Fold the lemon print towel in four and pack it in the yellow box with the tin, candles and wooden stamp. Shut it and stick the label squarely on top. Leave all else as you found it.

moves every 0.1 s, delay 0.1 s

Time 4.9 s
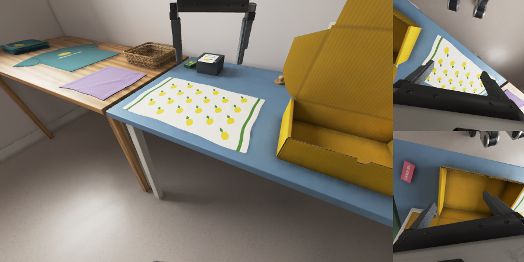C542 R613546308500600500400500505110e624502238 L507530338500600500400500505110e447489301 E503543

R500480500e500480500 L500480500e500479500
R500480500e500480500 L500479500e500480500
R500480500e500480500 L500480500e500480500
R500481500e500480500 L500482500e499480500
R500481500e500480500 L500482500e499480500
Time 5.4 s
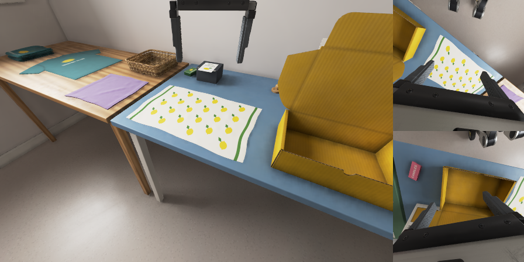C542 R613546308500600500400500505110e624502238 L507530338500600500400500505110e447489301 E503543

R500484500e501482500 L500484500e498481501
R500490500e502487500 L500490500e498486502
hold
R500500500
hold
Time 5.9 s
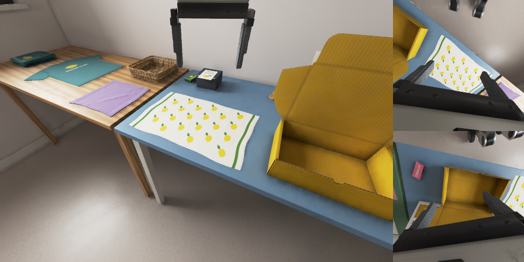C542 R613549308500600500400500505110e624504238 L507533338500600500400500505110e446490302 E503543

hold
hold
L500499500 B499500502
B495500510
B488500523
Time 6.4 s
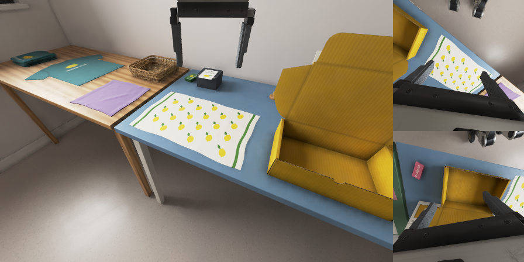C542 R613548308500600500400500505110e624504237 L507532338500600500400500505110e446490302 E503543

R499499500 B482499536
L498499499 B476499547
B471499556
R499500500 B467498565
B464497571
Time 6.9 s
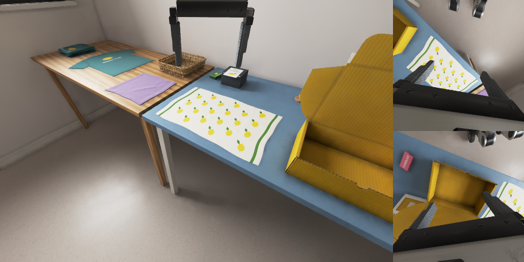C543 R613548309500600500400500505110e624503237 L507532338500600500400500505110e448490305 E503543

L500500500 B462497575
R500500500 B462498576
B462498576
B463497574
B466497569
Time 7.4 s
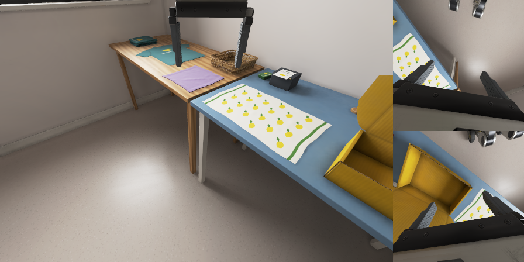C542 R613548309500600500400500505110e624503237 L507532338500600500400500505110e448490305 E503543

R501500500 B469498561
B474499552
B479499543
R501500500 L501500500 B485499531
B491500518
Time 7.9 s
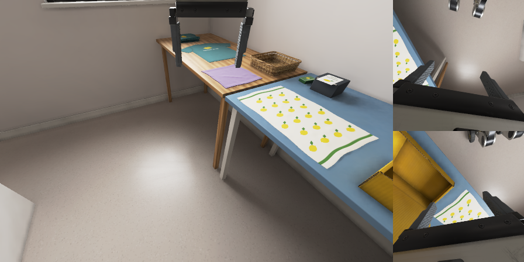C542 R613548309500600500400500505110e624503238 L507532338500600500400500505110e447490303 E503543

R501501499 B498500507
L501500501 B506500503
B516500505
L501501501 B526501509
B536501513
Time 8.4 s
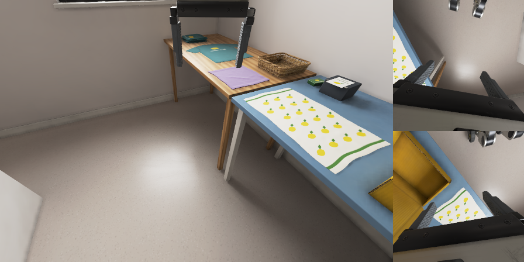C542 R613548309500600500400500505110e624504236 L507532338500600500400500505110e446490301 E503543

R500500501 B545501517
B552501519
B558501521
R500500501 L499500501 B562501523
B566501524
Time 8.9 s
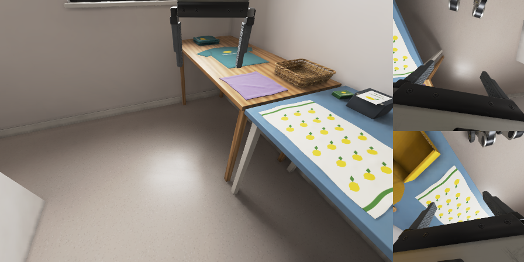C542 R613548308500600500400500505110e624504233 L507532338500600500400500505110e447490299 E503543

B568502525
B568502525
B567502524
B564501523
B560501522
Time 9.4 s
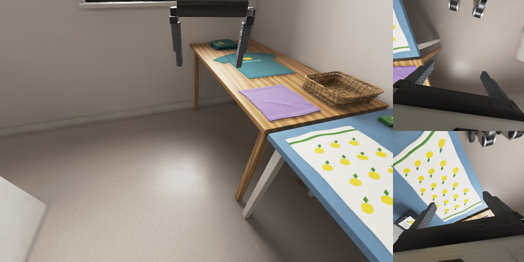C542 R613548309500600500400500505110e624503233 L507532338500600500400500505110e447490299 E503543

B554501520
B547501517
B539500514
B530500511
B520500508
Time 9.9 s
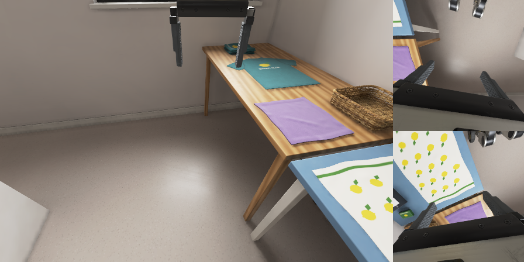C543 R613548308500600500400500505110e624503235 L507532338500600500400500505110e446490300 E503543

B510500504
B503500499
B501500493
B502500487
B504500481
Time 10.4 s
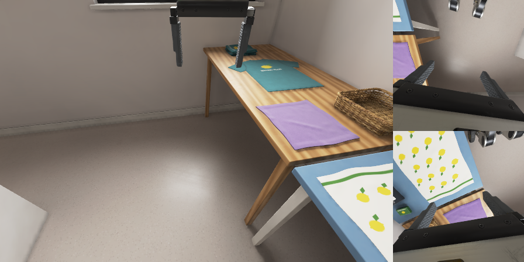C542 R613548309500600500400500505110e624503239 L507532338500600500400500505110e446490301 E503543

B506500475
R500500499 L501500500 B507500468
B508500462
R501500499 B509500456
B511499451
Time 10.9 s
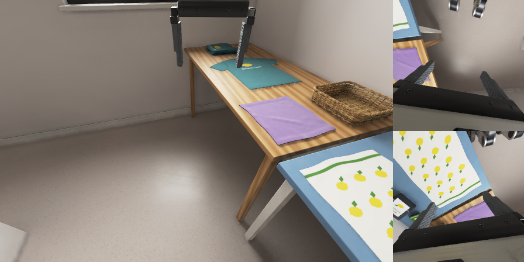C542 R613548308500600500400500505110e624504239 L507532338500600500400500505110e445490300 E503543

B512499446
L501500500 B512499441
B513500436
R500500499 B514499432
B514499428
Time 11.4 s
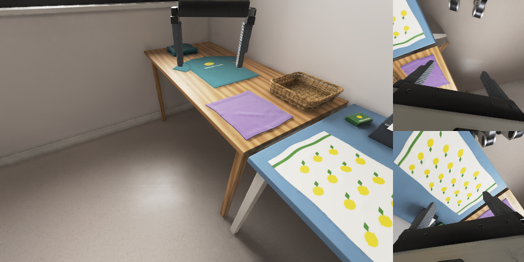C542 R613548308500600500400500505110e624504240 L507532338500600500400500505110e445490300 E503543

B515499425
B516499422
R500500500 L500500500 B517499419
B517499417
B517499416
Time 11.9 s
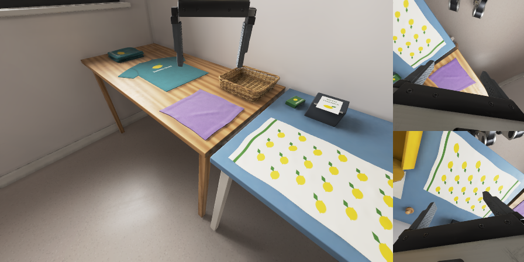C542 R613548308500600500400500505110e624504240 L507532338500600500400500505110e444490299 E503543

B517498416
B517498415
B517498414
B517499415
L500500500 B517499416
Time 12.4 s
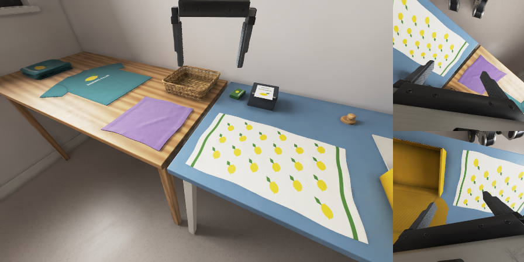C542 R613548308500600500400500505110e624504240 L507532338500600500400500505110e444490299 E503543

B517499418
B517499420
B516499422
B515499424
B515499428
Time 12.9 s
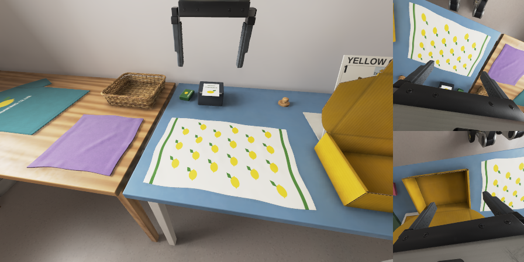C542 R613548308500600500400500505110e624504240 L507532338500600500400500505110e445490299 E503543

B514499432
B513499436
B512499441
B511500446
L499500500 B510500451
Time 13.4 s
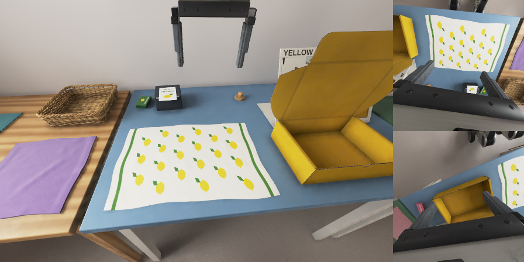C542 R613548308500600500400500505110e624504239 L507532338500600500400500505110e445490300 E503543

B509500456
B508499462
R500500501 B506499468
B505500474
L499500500 B504500480
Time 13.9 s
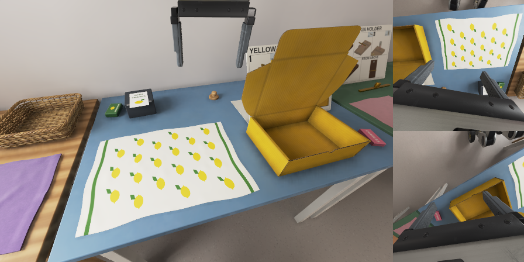C542 R613549308500600500400500505110e624504238 L507532338500600500400500505110e446490301 E503543

R499499500 B503500487
R499500501 B501500494
hold
hold
hold
